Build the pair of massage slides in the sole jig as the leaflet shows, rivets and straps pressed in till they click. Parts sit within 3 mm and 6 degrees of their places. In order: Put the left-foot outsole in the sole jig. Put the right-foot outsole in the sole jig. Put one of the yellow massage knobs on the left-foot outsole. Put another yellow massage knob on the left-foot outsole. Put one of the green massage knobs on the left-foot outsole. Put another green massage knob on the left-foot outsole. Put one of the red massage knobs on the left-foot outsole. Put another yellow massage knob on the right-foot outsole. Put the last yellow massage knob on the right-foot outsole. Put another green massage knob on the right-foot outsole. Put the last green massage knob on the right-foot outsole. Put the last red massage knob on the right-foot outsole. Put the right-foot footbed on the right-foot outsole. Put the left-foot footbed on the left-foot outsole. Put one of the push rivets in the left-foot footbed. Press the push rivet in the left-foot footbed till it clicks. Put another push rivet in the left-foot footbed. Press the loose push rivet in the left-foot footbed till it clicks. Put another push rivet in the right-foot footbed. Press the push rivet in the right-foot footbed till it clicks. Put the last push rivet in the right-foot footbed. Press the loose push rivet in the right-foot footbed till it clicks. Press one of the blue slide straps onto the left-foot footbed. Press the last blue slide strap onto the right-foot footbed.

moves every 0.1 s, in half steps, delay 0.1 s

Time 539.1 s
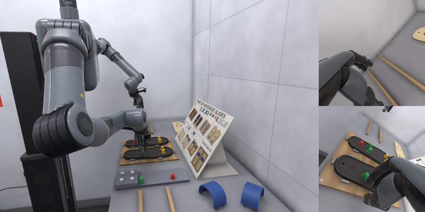C514 R476602441500600500515500599020t517529624i525565625m506565625r487540566e449532334 L462578555500600500486500401096t517512622i529394624m506393625r487460567e406469565

R505500398500498500500
R506502400
R505508407
R504516419
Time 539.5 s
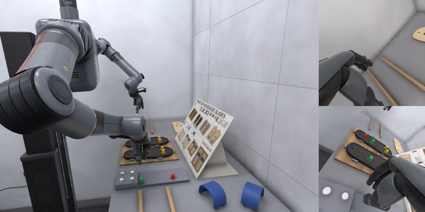C514 R477602418500600500514500599020t517529624i525565625m506565625r487540566e448512320 L462578555500600500486500401096t517512622i529394624m506393625r487460567e406469565

R504524445
R503528473
R500518489
hold
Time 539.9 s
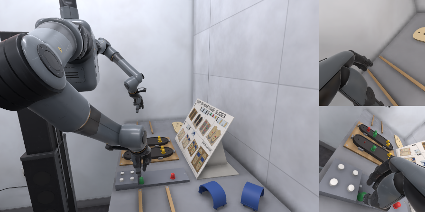C514 R477606406500600500514500599020t517529624i525565625m506565625r487540566e448504317 L462578555500600500486500401096t517512622i529394624m506393625r487460567e406469565

R500500500
hold
R500502500
R500516500
R500528500
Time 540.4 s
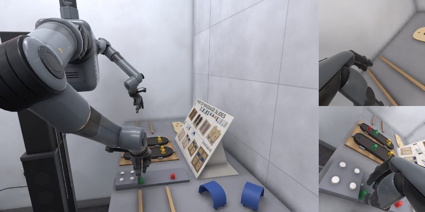C514 R477607405500600500514500599020t517529624i525565625m506565625r487540566e448504317 L462578555500600500486500401096t517512622i529394624m506393625r487460567e406469565

R500530500
R500526500
R500516500
hold
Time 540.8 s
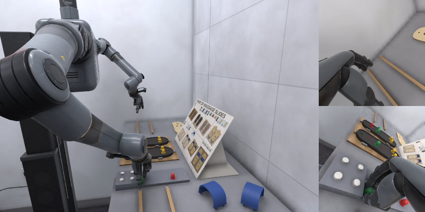C514 R477613405500600500514500599020t517529624i525565625m506565625r487540566e448508319 L462578555500600500486500401096t517512622i529394624m506393625r487460567e406469565

hold
hold
Rt500506500i499493500m500494500
hold
Rt500506500i499493500m500494500
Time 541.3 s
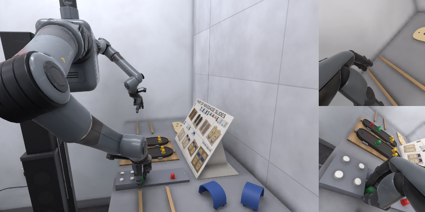C514 R477614405500600500514500599018t517530624i525564625m506564625r487540566e448509319 L462578555500600500486500401096t517512622i529394624m506393625r487460567e406469565

Rt500505499i499492499m500494499
Rt500504499i500496499m500498499
Rt501510497i500495498m500496498r500500498
Rt502516495i499493497m500494497r500500497
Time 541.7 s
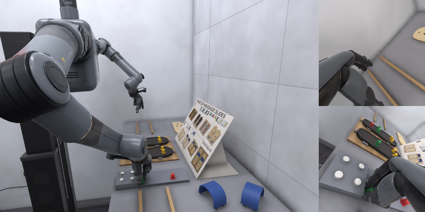C514 R477614405500600500514500599008t517533624i524557626m506559625r487540566e448509319 L462578555500600500486500401096t517512622i529394624m506393625r487460567e406469565

Rt502517494i499492497m500493497
Ri499491497m500492497r500500497
Rr500500497
hold
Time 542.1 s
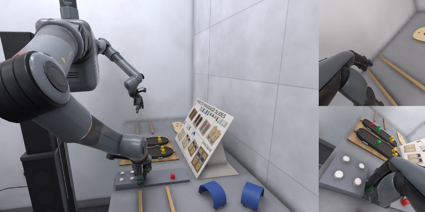C514 R477614405500600500514500599006t517536623i524557625m506559625r487540563e448509319 L462578555500600500486500401096t517512622i529394624m506393625r487460567e406469565

Rm500492496r500500497
hold
R500490500
R500468500t501516495r500501498
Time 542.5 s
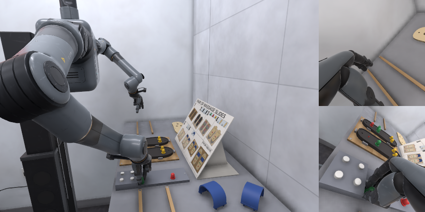C514 R477613405500600500514500599006t517535623i524557625m506559625r487540560e448509319 L462578555500600500486500401096t517512622i529394624m506393625r487460567e406469565

R499452513500494500500
R497446538500482500500
R497454558500472500500r500501499
R496472566499468502500
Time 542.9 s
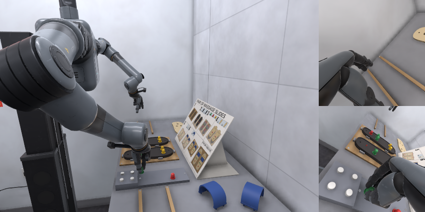C514 R477605409500600500508500600006t517535624i524557625m506559625r487541558e452504318 L462578555500600500486500401096t517512622i529394624m506393625r487460567e406469565

R495484572499464502500
R494492574500464500500
R495496572500466500500
R493498571500466500500
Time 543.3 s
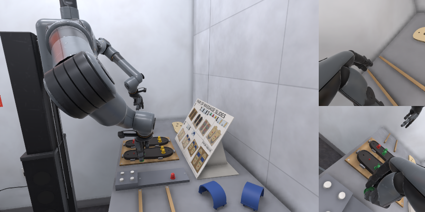C514 R477600424500600500482500598006t517535624i524557625m506559625r487542557e466509326 L462578555500600500486500401096t517512622i529394624m506393625r487460567e406469565

R495498572500464500500
R497500573500464500500
R497500573500466500500
R494500574500466500500
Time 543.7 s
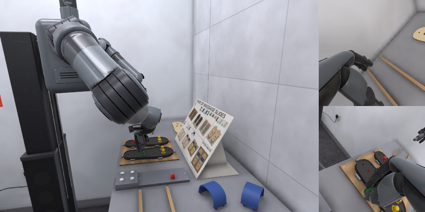C514 R476600442500600500453500588006t517535624i524557625m506559625r487542557e479517339 L462578555500600500486500401096t517512622i529394624m506393625r487460567e406469565

R493500571500466500500
R495502572500466500500
R496510570502466501500
R496520566502468501500
